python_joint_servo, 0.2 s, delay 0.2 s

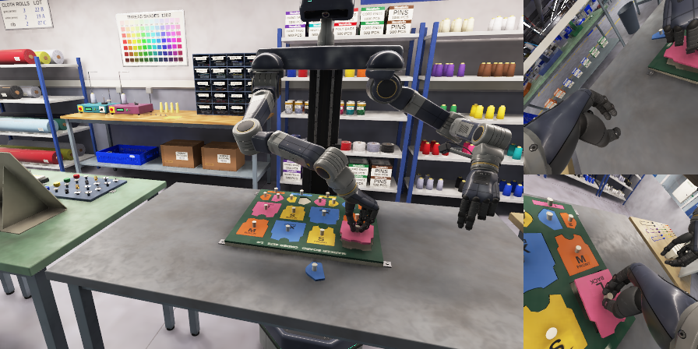R joints -6 64 -78 52 96 -69 -73, 426 149 61, 1 -2 -100, -52 85 -2, 4, tips 15 36 124, 24 54 126, 6 55 125, -10 42 59, -22 41 53. L joints 96 62 -88 94 79 -60 -27, 434 420 116, 0 -1 -100, -94 34 0, 22, tips 15 -28 125, 24 -65 125, 6 -66 126, -10 -40 66, -22 -39 59. Torso joints 666. Base. Camera 1292 90 513, -91 -24 -33, -25 97 -1
right.servo_j([-0.109, 1.111, -1.360, 0.913, 1.682, -1.206, -1.271])
right.gripper.move(0.004)
right.move_thumb(0.015, 0.036, 0.124)
right.move_index(0.024, 0.054, 0.126)
right.move_middle(0.006, 0.055, 0.125)
right.move_ring(-0.010, 0.042, 0.059)
right.move_little(-0.022, 0.041, 0.053)
left.servo_j([1.684, 1.090, -1.539, 1.648, 1.375, -1.045, -0.474])
left.gripper.move(0.022)
left.move_thumb(0.015, -0.028, 0.125)
left.move_index(0.024, -0.065, 0.125)
left.move_middle(0.006, -0.066, 0.126)
left.move_ring(-0.010, -0.040, 0.066)
left.move_little(-0.022, -0.039, 0.059)
torso.move(0.666)
base.move(0.000, 0.000, 0.000)

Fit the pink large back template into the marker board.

right.servo_j([-0.118, 1.106, -1.358, 0.899, 1.681, -1.202, -1.288])
right.gripper.move(0.000)
right.move_thumb(0.015, 0.043, 0.122)
right.move_index(0.023, 0.052, 0.125)
right.move_middle(0.006, 0.052, 0.123)
right.move_ring(-0.010, 0.042, 0.058)
right.move_little(-0.021, 0.041, 0.053)
left.move_ring(-0.010, -0.041, 0.066)
left.move_little(-0.021, -0.039, 0.059)
